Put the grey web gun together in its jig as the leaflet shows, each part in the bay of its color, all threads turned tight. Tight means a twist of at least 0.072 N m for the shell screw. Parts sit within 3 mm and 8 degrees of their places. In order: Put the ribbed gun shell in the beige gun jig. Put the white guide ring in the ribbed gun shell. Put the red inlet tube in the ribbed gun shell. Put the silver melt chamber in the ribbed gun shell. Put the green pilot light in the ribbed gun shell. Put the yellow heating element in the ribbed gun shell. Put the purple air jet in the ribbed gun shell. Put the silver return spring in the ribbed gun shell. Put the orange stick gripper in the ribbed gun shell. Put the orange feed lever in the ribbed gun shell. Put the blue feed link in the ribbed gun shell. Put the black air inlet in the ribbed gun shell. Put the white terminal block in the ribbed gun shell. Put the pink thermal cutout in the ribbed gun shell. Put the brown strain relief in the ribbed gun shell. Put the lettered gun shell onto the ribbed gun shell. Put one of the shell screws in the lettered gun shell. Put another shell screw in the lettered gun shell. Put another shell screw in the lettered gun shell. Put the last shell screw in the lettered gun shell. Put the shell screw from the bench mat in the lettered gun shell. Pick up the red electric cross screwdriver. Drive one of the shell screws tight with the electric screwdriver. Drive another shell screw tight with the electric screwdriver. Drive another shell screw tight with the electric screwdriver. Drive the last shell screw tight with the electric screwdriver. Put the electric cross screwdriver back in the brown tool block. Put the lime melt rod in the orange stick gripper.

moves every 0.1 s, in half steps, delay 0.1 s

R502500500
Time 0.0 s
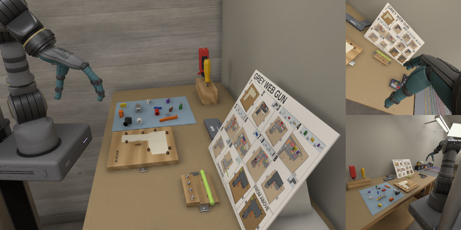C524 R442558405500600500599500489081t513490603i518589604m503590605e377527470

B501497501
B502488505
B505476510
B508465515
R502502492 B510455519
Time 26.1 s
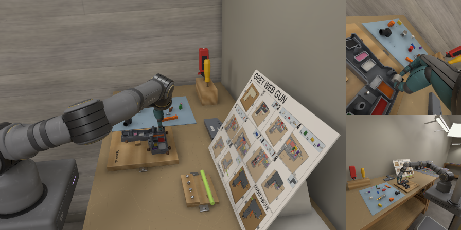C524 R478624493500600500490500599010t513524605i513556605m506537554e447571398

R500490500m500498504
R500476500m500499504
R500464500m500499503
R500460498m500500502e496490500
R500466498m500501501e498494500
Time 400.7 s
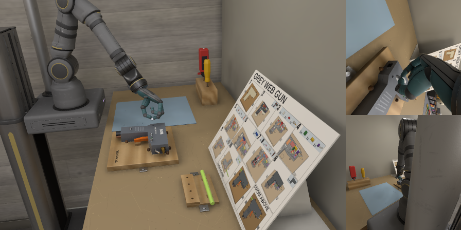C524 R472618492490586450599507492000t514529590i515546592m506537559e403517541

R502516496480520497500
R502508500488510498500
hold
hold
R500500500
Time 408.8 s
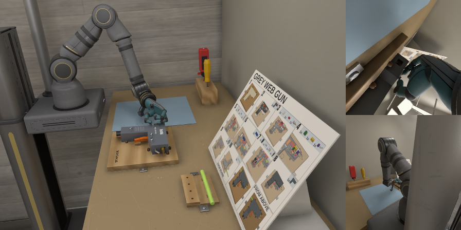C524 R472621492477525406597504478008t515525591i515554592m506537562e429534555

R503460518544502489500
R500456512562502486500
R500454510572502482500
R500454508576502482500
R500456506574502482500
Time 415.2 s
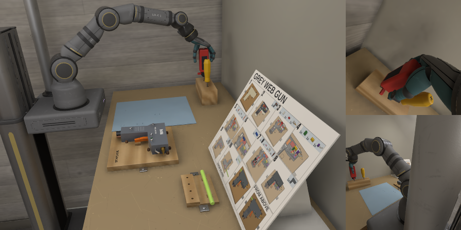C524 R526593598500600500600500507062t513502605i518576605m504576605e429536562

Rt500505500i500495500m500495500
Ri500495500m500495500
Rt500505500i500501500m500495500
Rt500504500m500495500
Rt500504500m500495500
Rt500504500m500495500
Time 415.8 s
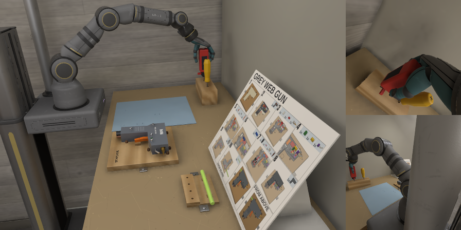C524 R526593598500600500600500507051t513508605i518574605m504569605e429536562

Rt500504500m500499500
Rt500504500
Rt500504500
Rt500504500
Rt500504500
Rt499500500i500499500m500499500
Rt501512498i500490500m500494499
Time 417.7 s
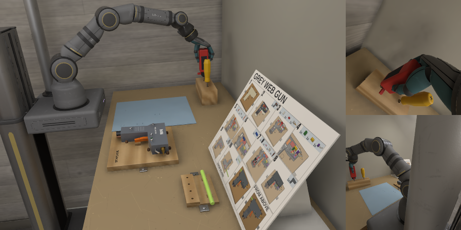C524 R526593597500600500600500507036t513517605i517566605m503565606e429536562

R500404498
R500408498
R498422494
R481448479500506500500
R463470457500510500500
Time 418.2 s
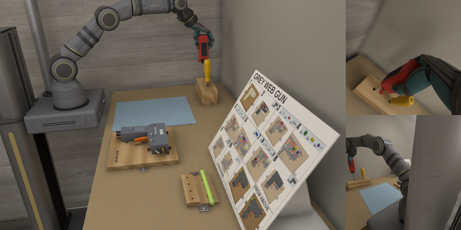C524 R526576597500600500600500507036t513517605i517566605m503565606e428536562

R440482430500516500500
R423486410500522500500
R413486400500524500500
R411488394500526500500
R411488394500526500500t501534486
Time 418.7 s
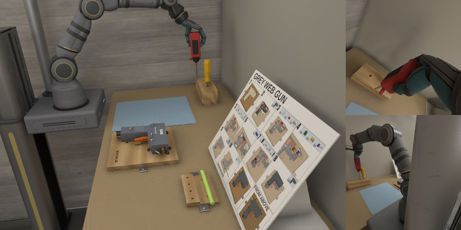C524 R515571584501600500600499496036t513517605i517566605m503565606e414523555

R411488394500526502500
R411488394500526502500
R411488394500526502500
R413490392500526500500
R415492390500528500500
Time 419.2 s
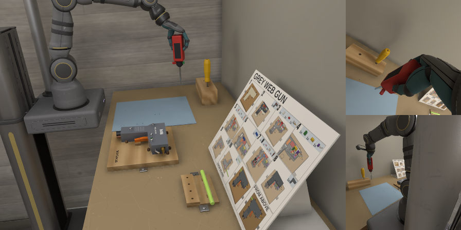C524 R496569562501600500597499477036t512517604i517566605m503566606e393514547

R419496388500528502500
R423498386500530502500
R427502384500530502500
R431504384500530500500
R433508382500530500500
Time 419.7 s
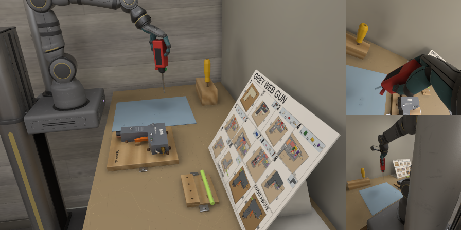C524 R479569539501600501591499458036t512517604i517566605m503566606e375513541

R437510380500530500500
R441512378500532502500
R443514378500532502500
R445518378500532500500
R445518378500532500500
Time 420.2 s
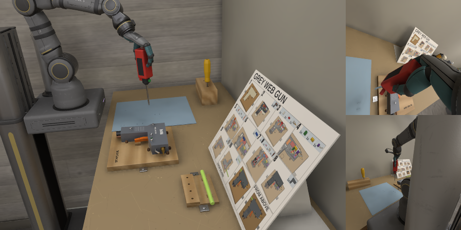C524 R465572514501600501579500439036t512517604i517566605m503566606e365515540

R449518381500532500500
R453518391500528500500
R464518415498522500500
R474518443498514500500
R487512470
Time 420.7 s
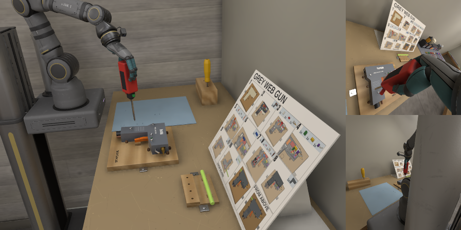C524 R454576491502600501565500424036t512517604i517566605m503566606e364516541

R496506488500504500500
hold
hold
hold
Rt504534487
hold
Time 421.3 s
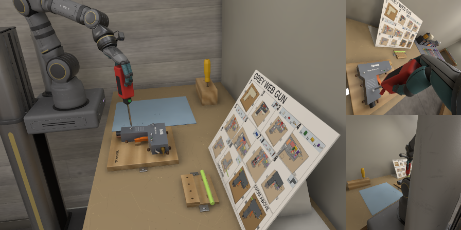C524 R452578487502600501562499421036t512517604i517566605m503566606e365515541

R504498500
hold
hold
hold
hold
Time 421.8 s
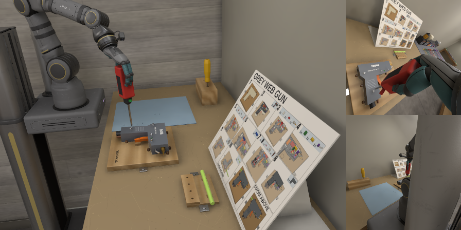C524 R453578487502600501562499421036t512517604i517566605m503566606e365515541

R500500502500500502500
R500502502500500504500
hold
R502502502500500504500
hold
R502500502
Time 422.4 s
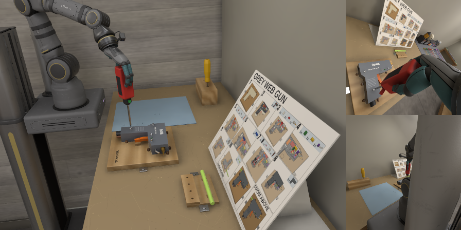C524 R452578488500600501562501421036t513517604i517566605m503566606e366515541

hold
hold
R502500500502500502500
hold
R502502498
R500504498
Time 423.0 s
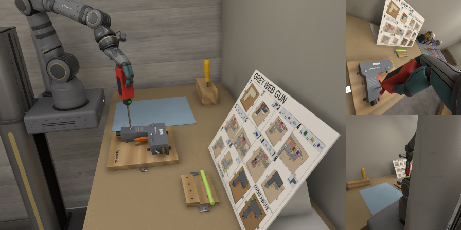C524 R452579488499600502562502421036t513517604i517566605m503566606e366515541

R500504500
R500504500
R502504500
R502504500
hold
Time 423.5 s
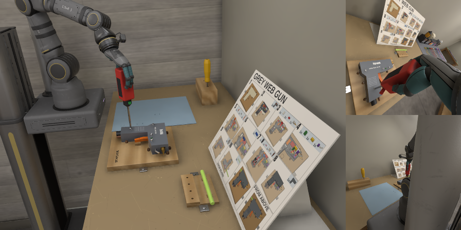C524 R452580488499600502562502421036t513517604i517566605m503566606e367515541

hold
R502504500
R502506500
R502510500
R500512500
R500514500
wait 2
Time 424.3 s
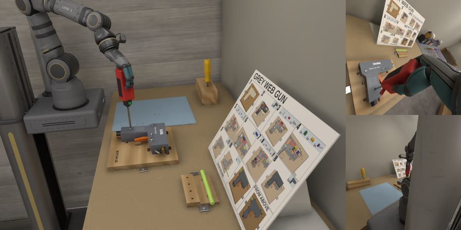C524 R452580488499600501562502421036t513517604i517566605m503565606e367515541

hold
R502514500
hold
hold
R500514500
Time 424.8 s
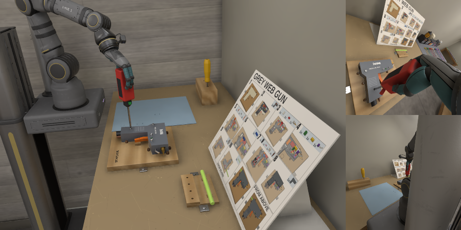C524 R452581488500600501562501421036t513517604i517566605m503565606e367515541

hold
hold
hold
R502514500
hold
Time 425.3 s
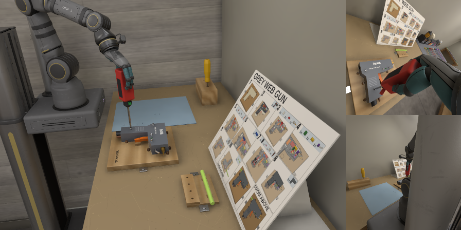C524 R452581488499600501562501421036t513517604i517566605m503565606e367515541

hold
R500514500
R500514500
hold
hold
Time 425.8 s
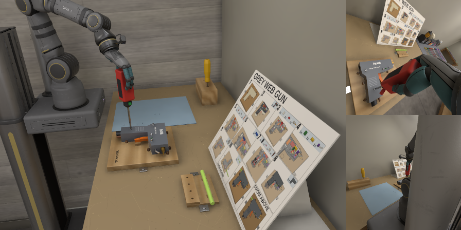C524 R452581488499600502562502421036t513517604i517566605m503565606e367515541

R502514500
hold
hold
hold
hold
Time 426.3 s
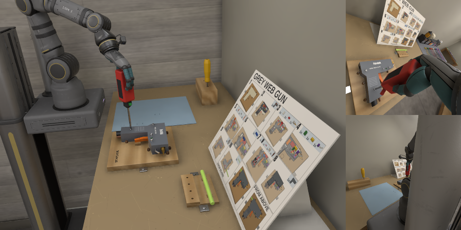C524 R452581488499600501562502421036t511517604i518565605m503566606e367515541

R500512500502502502500i499484497m500482494
hold
Rt512533488
hold
Rt515533488m499479494
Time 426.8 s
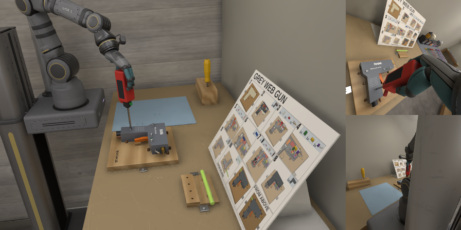C524 R453581488500600502563501422035t504519603i518565605m505568605e367515541

hold
Rt517533487i498484497
hold
hold
Rt518534487
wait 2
R500514498t519534486
R500516498
hold
Rt520535485
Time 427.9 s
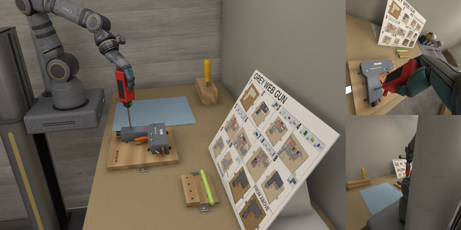C524 R453581488500600502563501423036t506518604i518565605m505568605e367515541

hold
hold
hold
R500510498
R498506498
R500502498
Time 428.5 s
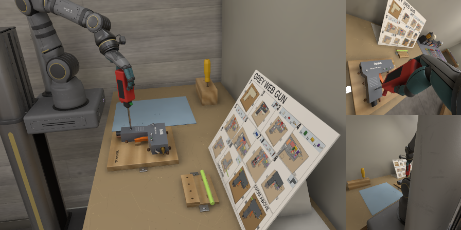C524 R453581488499600502563502423036t508518604i518565605m505568605e367515541

R500500498502504502500
R500500498502494500500
R500500500502482500500
R500500502500474500500t519535485i497483496m498480494
R502498502500472502500
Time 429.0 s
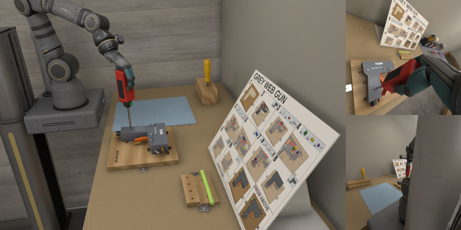C524 R452581488499600502569502428036t511518604i518566605m505567605e366515540

R502496502500474502500
R502496502500478500500
R502496502500480500500m499483495
R502496502500484500500
R502496502500484500500t509535485m500485495
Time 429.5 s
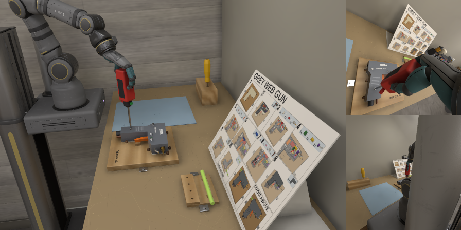C524 R452581488498600502581502442035t517517605i516566605m502565605e363516537

R502496500500486500500
R500496500500486500500
R500496500500488500500t505534486m501486496
R500496500500488500500
R502496500500488500500t502534486
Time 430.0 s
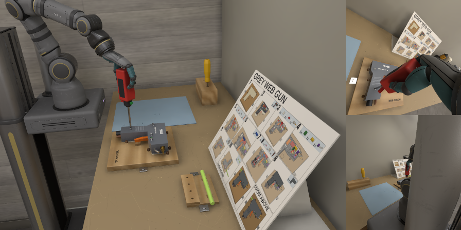C524 R452581488498600501588502453034t521518604i515566605m501563605e361517534

R500496500500488500500
R502496500500490500500t499534486i502482496
R500496500500492502500
R502494500500494502500t497534487
R500492500
